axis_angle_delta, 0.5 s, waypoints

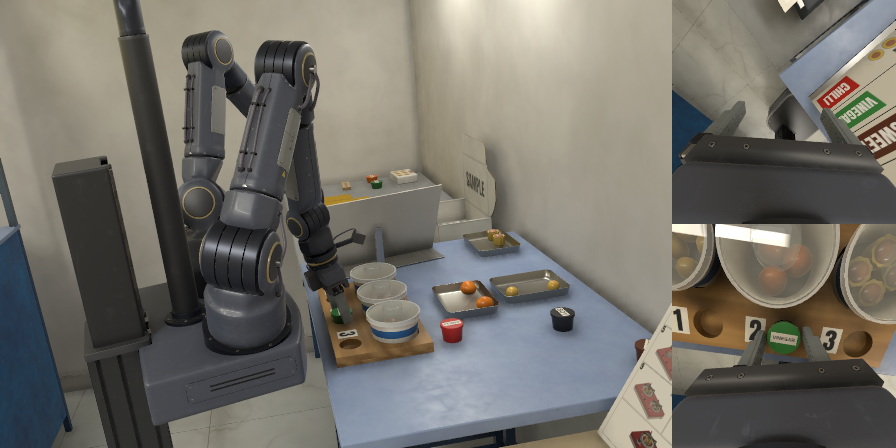R 283 -5 890, 21 0 -98, 0 -100 0, 53. L 315 422 991, 0 -1 -100, 57 -82 1, 110. Base. Camera -103 -1219 1472, 30 91 -29, 93 -34 -11

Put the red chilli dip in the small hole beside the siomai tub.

right position: 2.9 -2.8 7.5; rotation: 0.05 1.00 0.00 1.9; gripper: 5.6
left position: 0.0 0.0 0.0
base: 0.0 0.0 0.0
